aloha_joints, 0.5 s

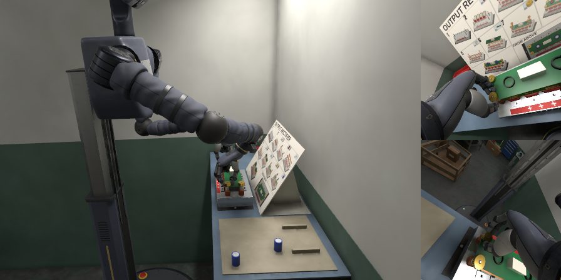R joints 58 11 -91 69 95 -93 -124, 398 -34 957, 0 0 -100, -100 -2 0, 22, tips 15 28 124, 24 64 125, 6 65 125, -10 40 66, -21 39 59. L joints -16 12 -19 121 -17 -73 40, 389 182 957, 0 0 -100, -96 -27 0, 23, tips 15 -28 124, 24 -65 126, 6 -66 125, -10 -40 66, -22 -39 60. Torso joints 923. Base. Camera 369 -1039 1475, -3 95 -32, 100 2 -4
[-0.271, 0.205, -0.336, 2.111, -0.303, -1.276, 0.690, 0.24, 0.015, -0.028, 0.124, 0.024, -0.065, 0.126, 0.006, -0.066, 0.125, -0.010, -0.040, 0.066, -0.022, -0.039, 0.060, 1.017, 0.192, -1.584, 1.199, 1.650, -1.619, -2.156, 0.23, 0.015, 0.028, 0.124, 0.024, 0.064, 0.125, 0.006, 0.065, 0.125, -0.010, 0.040, 0.066, -0.021, 0.039, 0.059, 0.923, 0.000, 0.000, 0.000]

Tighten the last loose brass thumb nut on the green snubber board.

[-0.250, 0.219, -0.380, 2.102, -0.357, -1.327, 0.803, 0.05, 0.016, -0.034, 0.123, 0.023, -0.058, 0.124, 0.006, -0.062, 0.124, -0.010, -0.040, 0.065, -0.021, -0.039, 0.059, 1.026, 0.170, -1.603, 1.185, 1.637, -1.648, -2.208, 0.04, 0.016, 0.037, 0.122, 0.023, 0.058, 0.124, 0.006, 0.059, 0.124, -0.010, 0.040, 0.064, -0.021, 0.039, 0.057, 0.923, 0.000, 0.000, 0.000]
